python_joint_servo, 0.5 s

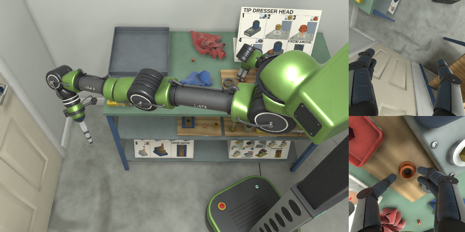R joints -13 17 66 -39 -75 -96, 579 -175 55, -1 2 -100, -44 90 2, 44, tips 0 -31 145, 12 30 146, -12 30 147. L joints 42 67 15 -27 -111 -45, 530 683 288, 0 0 -100, -100 0 0, 126, tips 0 75 145, 12 -74 147, -12 -74 147. Torso joints 820. Base. Camera -182 657 1369, 46 -25 -85, -47 -88 0
right.servo_j([-0.218, 0.289, 1.149, -0.682, -1.314, -1.670])
right.gripper.move(0.044)
right.move_thumb(0.000, -0.031, 0.145)
right.move_index(0.012, 0.030, 0.146)
right.move_middle(-0.012, 0.030, 0.147)
left.servo_j([0.728, 1.169, 0.256, -0.475, -1.944, -0.784])
left.gripper.move(0.126)
left.move_thumb(0.000, 0.075, 0.145)
left.move_index(0.012, -0.074, 0.147)
left.move_middle(-0.012, -0.074, 0.147)
torso.move(0.820)
base.move(0.000, 0.000, 0.000)

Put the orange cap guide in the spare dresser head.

right.servo_j([-0.218, 0.308, 1.062, -0.695, -1.269, -1.621])
right.gripper.move(0.033)
right.move_thumb(0.000, -0.025, 0.145)
right.move_index(0.012, 0.024, 0.146)
right.move_middle(-0.012, 0.023, 0.146)
left.servo_j([0.728, 1.169, 0.257, -0.476, -1.945, -0.785])
